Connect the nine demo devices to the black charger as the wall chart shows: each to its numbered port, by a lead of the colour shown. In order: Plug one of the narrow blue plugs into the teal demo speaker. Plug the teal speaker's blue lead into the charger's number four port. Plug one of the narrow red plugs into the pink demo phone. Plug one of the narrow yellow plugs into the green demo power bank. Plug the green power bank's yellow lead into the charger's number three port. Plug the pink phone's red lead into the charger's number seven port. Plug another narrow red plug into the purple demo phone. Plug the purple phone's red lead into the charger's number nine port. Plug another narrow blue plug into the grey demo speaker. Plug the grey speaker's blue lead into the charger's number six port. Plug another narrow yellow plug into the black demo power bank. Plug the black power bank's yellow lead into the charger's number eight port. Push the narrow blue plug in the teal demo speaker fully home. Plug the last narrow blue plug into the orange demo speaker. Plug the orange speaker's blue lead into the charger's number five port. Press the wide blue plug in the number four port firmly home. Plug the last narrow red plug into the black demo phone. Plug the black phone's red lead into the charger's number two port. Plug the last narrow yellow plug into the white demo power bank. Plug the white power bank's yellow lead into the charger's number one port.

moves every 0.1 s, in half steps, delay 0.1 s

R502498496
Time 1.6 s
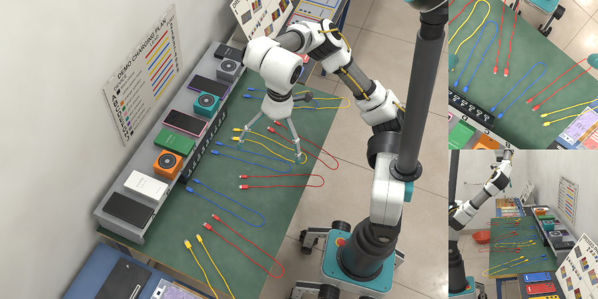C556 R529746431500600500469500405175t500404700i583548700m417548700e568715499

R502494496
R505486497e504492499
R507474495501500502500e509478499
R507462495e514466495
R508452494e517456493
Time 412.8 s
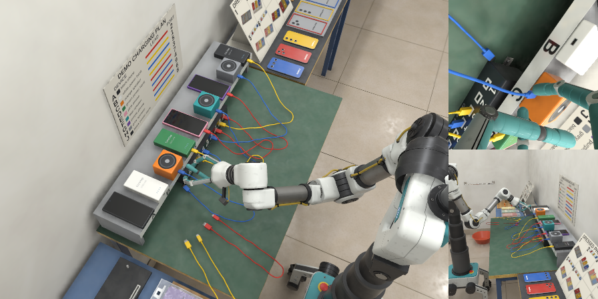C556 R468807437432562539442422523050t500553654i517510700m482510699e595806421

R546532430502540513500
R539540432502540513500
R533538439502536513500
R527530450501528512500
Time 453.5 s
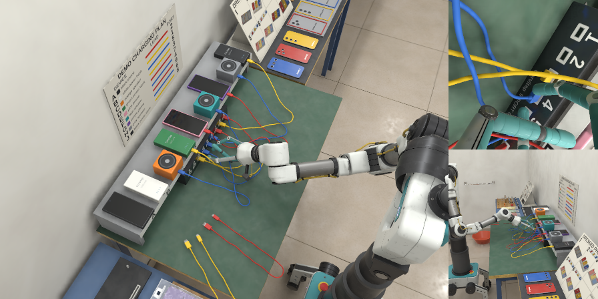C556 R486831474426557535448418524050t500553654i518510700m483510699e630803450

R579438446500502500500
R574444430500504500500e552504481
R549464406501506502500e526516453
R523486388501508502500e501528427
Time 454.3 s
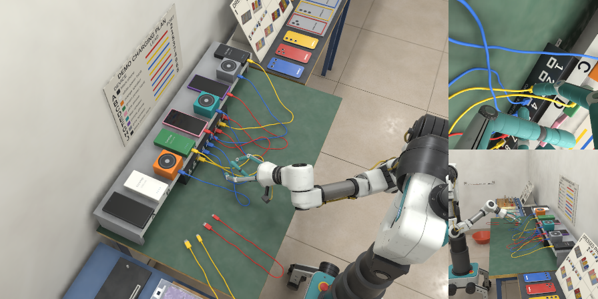C556 R499822444428556541451417528050t500553654i518510700m483510699e634810428

R479526367501510502500
R478524369502510503500e467510402
R481522380502510503500e467504413
R483518393501508502500e469500427
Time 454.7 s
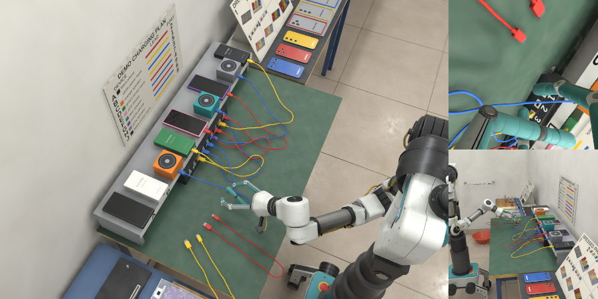C556 R495827422430555546454417530050t500553654i518510700m483510699e627812410

R487514417501506502500e476498444
R491510438e483498461
R495506465500502500500e491498480
hold
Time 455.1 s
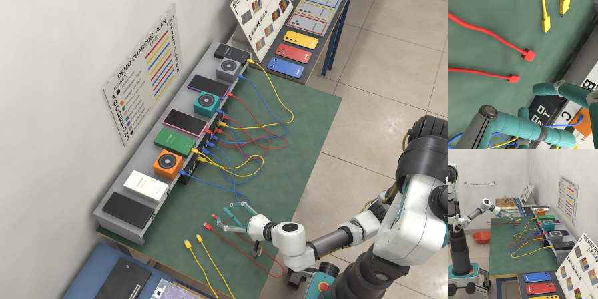C556 R493830408432554549455416531050t500553654i518510700m483510699e624812402

hold
hold
hold
R498518508500506500500
R492536517500510500500
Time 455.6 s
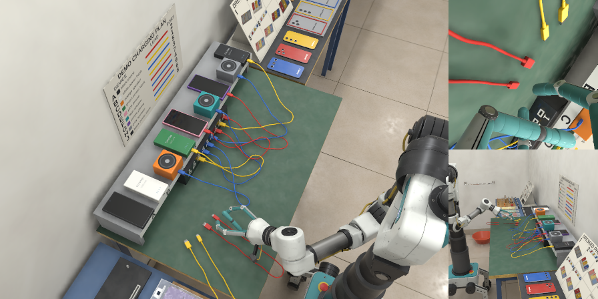C556 R492830408432555549455416532050t500553654i518510700m483510699e623812402

R484546523
R479542522
R481534515
R487526509
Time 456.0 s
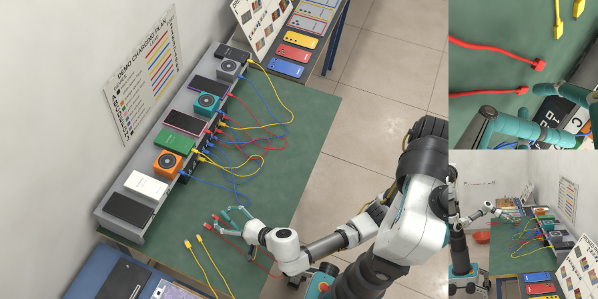C556 R490838412434555552457416534050t500553654i518510700m483510699e621812403

R495516503
R498506501
hold
hold
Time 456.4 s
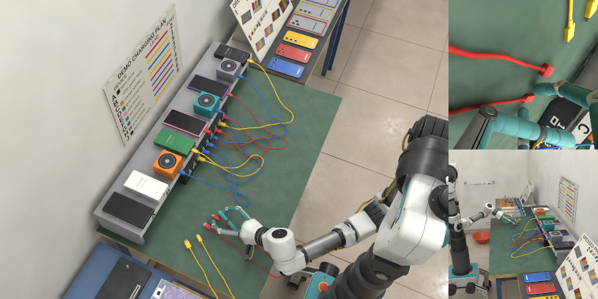C556 R489841413434555552457416534050t500553654i518510700m483510699e621812403

R501498497
hold
Ri495497501m504498501
hold
Ri495497500m504497501
Ri493496499m506496500
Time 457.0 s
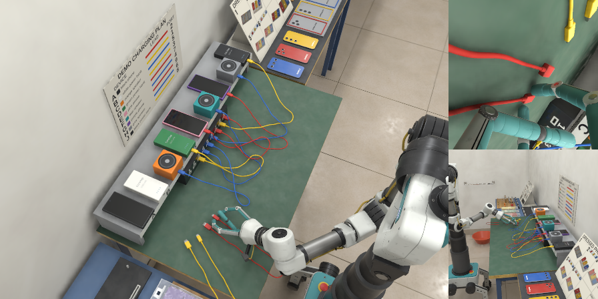C556 R489841413434555552457416534044t500553654i514508701m486508700e621812403

Ri493496499m506496499
Ri493495499m507496499
Ri493494498m508495498
Ri492493497m509495497
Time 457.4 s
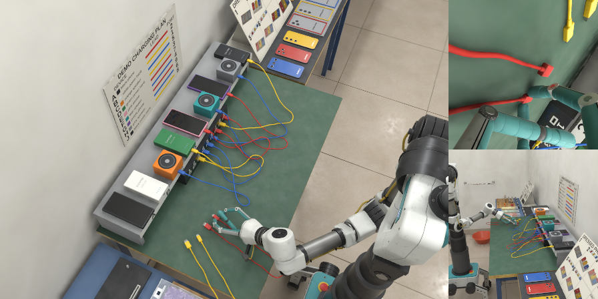C556 R489840413434555552457416534040t500553654i511506701m489507701e621812403

Ri491493496m510494496
R501502497500500500500
Rm510495496
Ri490494496m511496496
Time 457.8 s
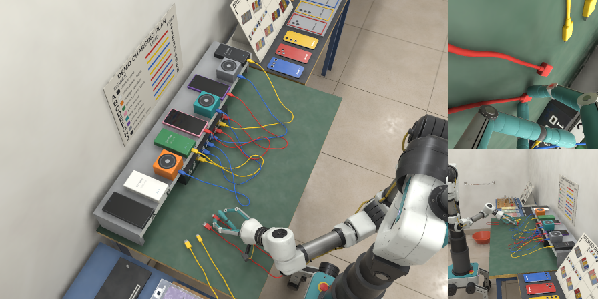C556 R488840413434554552457416534039t500553654i511505700m489505700e621812403

hold
hold
R501490497i494497498m506498498
R498478494500500500500
R488472482500498500500
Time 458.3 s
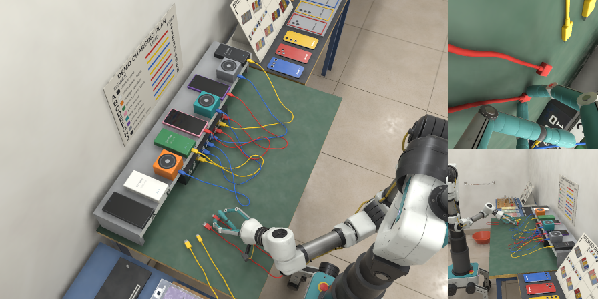C556 R488839413434554552457416534038t500553654i511504700m489504700e620812403

R476476468i494499498e472498488
R466486458500496500500
R465496456500496500500
R475506466
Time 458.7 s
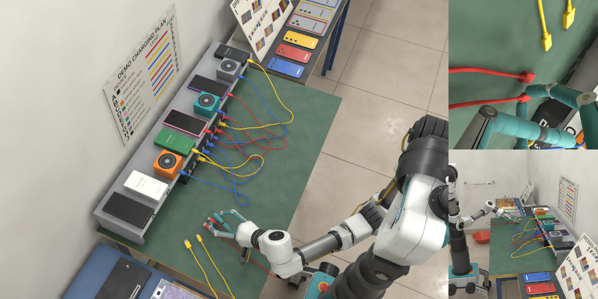C556 R483836407433554550457416533038t500553654i511503700m489504700e615811400

R486512480
R497512492
hold
R501502497
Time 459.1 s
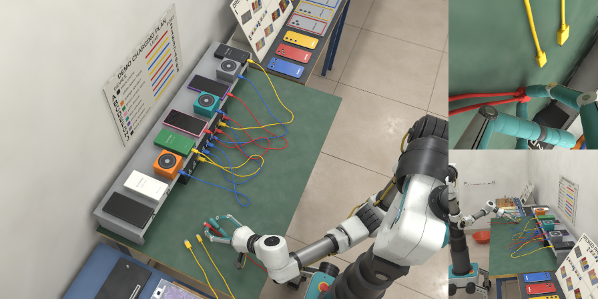C556 R481838405433554550457416533038t500553654i511504700m489504700e613811399

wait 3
Ri503501499m498501499
Ri502501499
Ri503502499m497501499
Ri503502500m496502500
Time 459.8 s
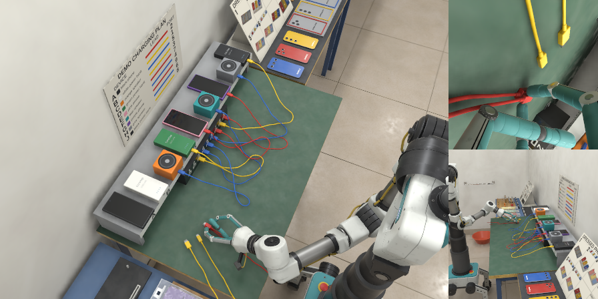C556 R481838405433554550456416533041t500553654i512505699m487506699e613811399

Ri502502501m498502501
hold
Ri500502500m500501500
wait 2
R503498498499498498500i501500500m500501500
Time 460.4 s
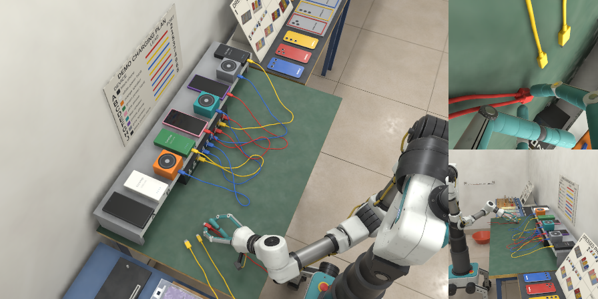C556 R481838405433554550456416533046t500553654i515509699m485508700e613811399

R505498497498496497500
R505496497495496493500
R505496497495496493500
R505496497495496493500
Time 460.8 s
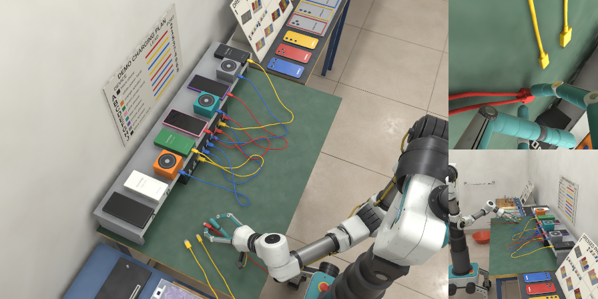C556 R482838404433557547453418534046t500553654i515509699m485509700e614811399

R508498497495496493500
R509498496495496493500
R509502496
R507502495
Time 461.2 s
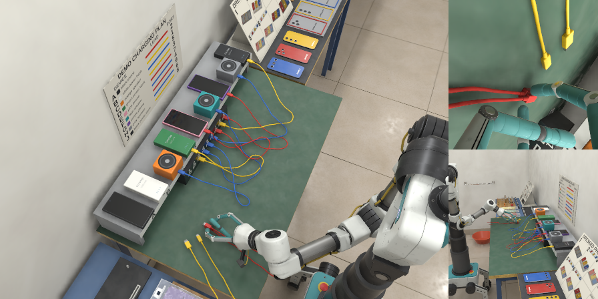C556 R483839404434561544450421535046t500553654i515509699m485509700e615811399

hold
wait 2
Ri494497498m506496498
hold
Ri494497499m506497499
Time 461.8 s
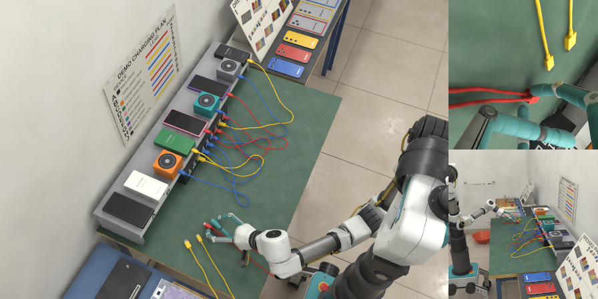C556 R484839404434561544449421535042t500553654i513507698m488507699e615811399

Ri495497499m505498499
Rm505498499
Rm505498499
Rm504499499
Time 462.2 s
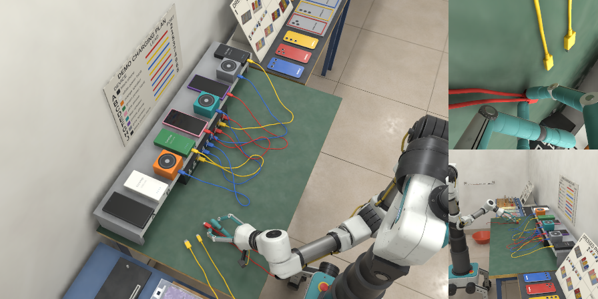C556 R484839404434561544450421535037t500553654i510505698m492505698e615811399

Rm503499499
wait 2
R504482495
R510464490
R526444478500498500500
R532436466i497500499e511498480
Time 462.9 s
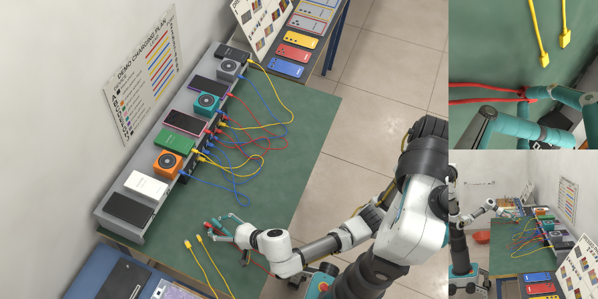C556 R485834402434561544449421535036t500553654i509504698m492504698e616811397

R496438462502494499500e470496499
R443444466502492499500e421490515
R401450473502490499500e393480513
R385456477500490500500e389472501
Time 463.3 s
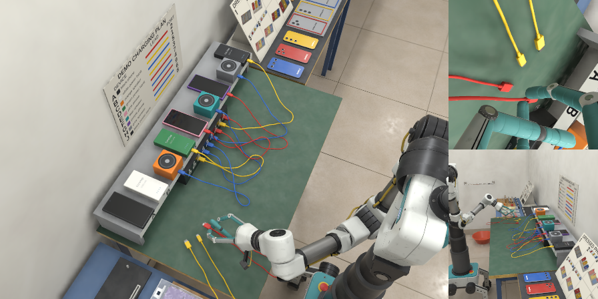C556 R479825397433561541448421532036t500553654i509505698m492504698e606809398

R384456475500488500500e392466491
R383456478500488500500e397464491
R386458481500488500500e396458511
R393464486500488500500e399456526
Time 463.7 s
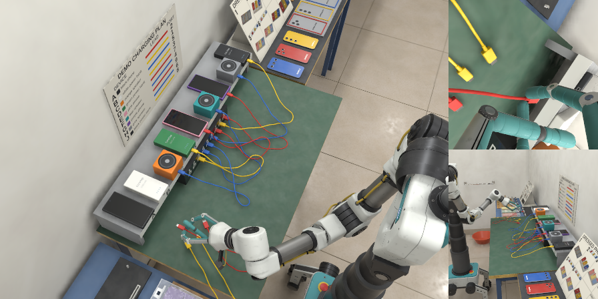C556 R458818393430561537445421528036t500553654i509505698m492504698e588803397

R414478498e420462528
R437492507e446472520
R465498509
hold
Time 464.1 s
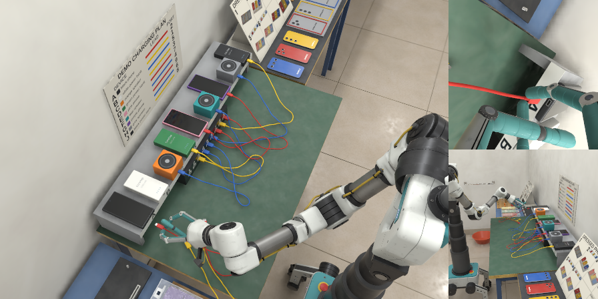C556 R446815394429562535444421526036t500553654i509505698m492504698e576798401

R496498501
hold
hold
R502498499
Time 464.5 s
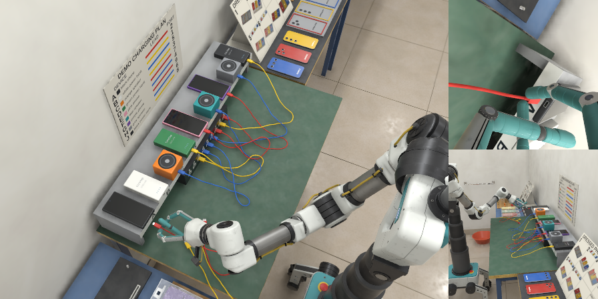C556 R445815394429561534445421526036t500553654i509505698m492504698e576797401

R502496499499500498500
R500494500498498497500e490494510
R498490501497498495500e484492519
R497490502498498494500e480490524
R498492501498498494500e481488518
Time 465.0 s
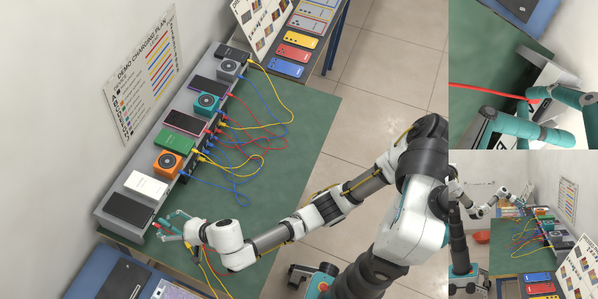C556 R445815394430563533443423527036t500553654i509505698m492504698e574796404

R497490502498498494500
R498490501497498492500
R497490502497498492500
R497488502497498492500
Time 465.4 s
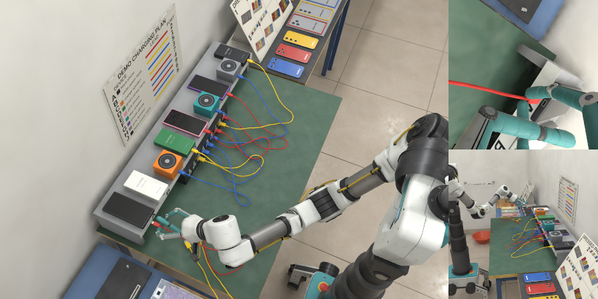C556 R444814395432567531439425527036t500553654i509505698m492504698e572795405

R497490502497498492500
R498490501498498494500
R498490501498498494500e481488511
R497492502e479488519
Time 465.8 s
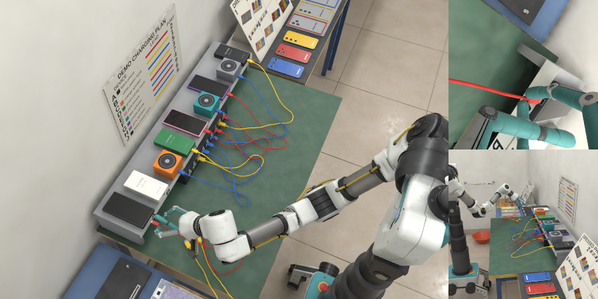C556 R444813395435570529436428528036t500553654i509505698m492504698e570793405

R495494506499500496500e481488525
R495500506e485490520
R495500503
R495498503
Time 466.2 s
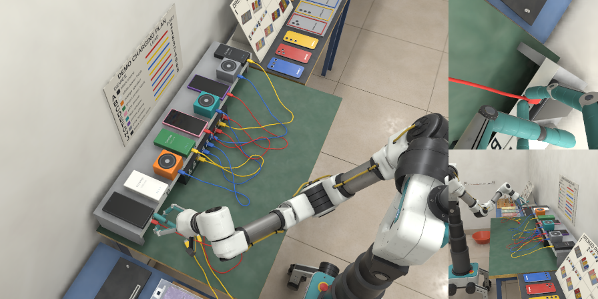C556 R443812397436571529434430528036t500553654i509505698m492504698e567791409

R492496503
hold
R496496501
hold
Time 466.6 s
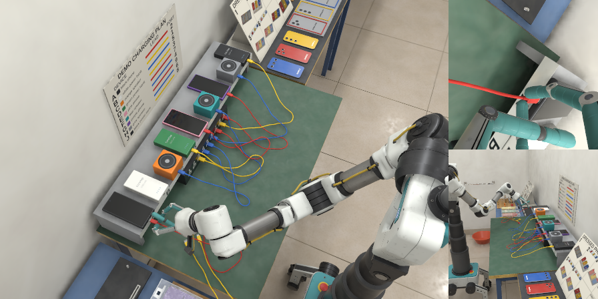C556 R442812397436572529434430528035t500553654i509503697m492503698e566791409

hold
R496498501
R494498502
R492496503
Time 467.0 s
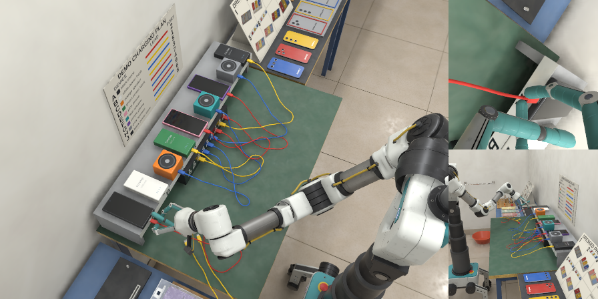C556 R441812397436572529434430528035t500553654i509502697m492502697e566791409

R491496504i498503500
Rm502503500
Ri499505501m502505501
hold
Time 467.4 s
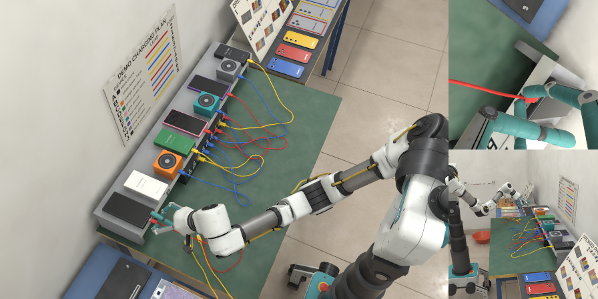C556 R441812398437572529434430528035t500553654i509500697m491500697e565790409

hold
R498496497
R498496494
R497494492
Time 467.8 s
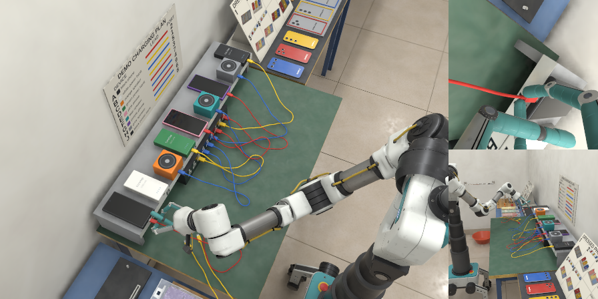C556 R441812398437572529434430528035t500553654i509501697m492501697e566790409

R494492495
R492492498
R491494504
hold
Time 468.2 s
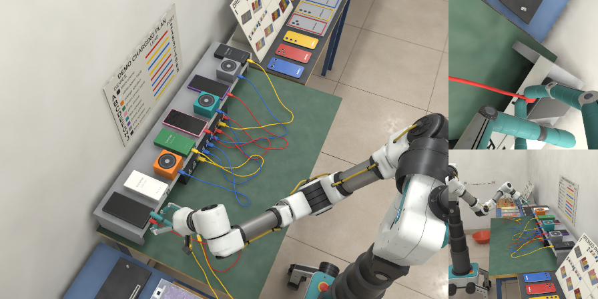C556 R440811397436572529434430528035t500553654i510502697m492500697e565790408

Rm501506501
Rm500506501
hold
hold
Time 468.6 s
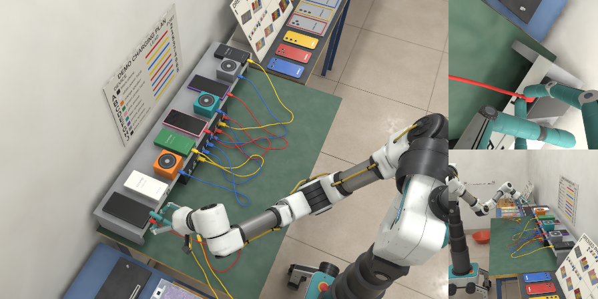C556 R440811397436572529434430528035t500553654i510501697m492500697e565790408

R498502501
R501504502
R502506503
R499506506
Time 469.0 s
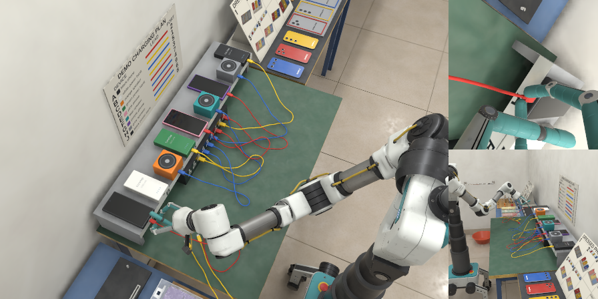C556 R440811397436572529434430528035t500553654i510502697m492502697e565790408

R496502508
R493500507
R492498506
hold
